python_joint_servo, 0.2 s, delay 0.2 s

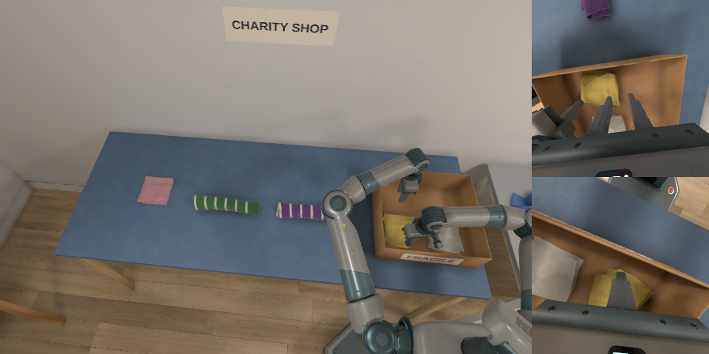R joints 97 15 -92 111 96 -88 82, 493 16 881, 0 0 -100, -23 97 0, 0. L joints 102 23 -86 83 104 -94 -28, 657 69 1002, -1 -12 -99, 100 0 -1, 37. Torso joints 591. Base. Camera -80 550 2245, 53 7 -85, 11 -99 -2
right.servo_j([1.685, 0.269, -1.605, 1.944, 1.668, -1.530, 1.438])
right.gripper.move(0.000)
left.servo_j([1.788, 0.397, -1.499, 1.451, 1.811, -1.644, -0.487])
left.gripper.move(0.037)
torso.move(0.591)
base.move(0.000, 0.000, 0.000)

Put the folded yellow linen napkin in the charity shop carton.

right.servo_j([1.633, 0.268, -1.642, 1.953, 1.605, -1.500, 1.465])
